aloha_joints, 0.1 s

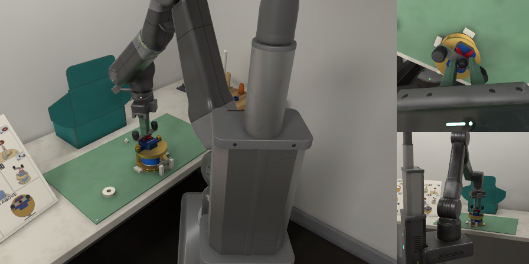R joints -48 31 100 0 49 144, 389 265 128, 0 0 -100, 99 -11 0, 21. Torso joints 419. Base. Camera -548 95 703, 85 -1 -53, 0 -100 2
[-0.833, 0.543, 1.747, -0.002, 0.856, 2.517, 0.19, 0.419, 0.000, 0.000, 0.000]

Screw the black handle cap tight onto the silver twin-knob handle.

[-0.836, 0.543, 1.749, -0.005, 0.853, 2.024, 0.19, 0.419, 0.000, 0.000, 0.000]
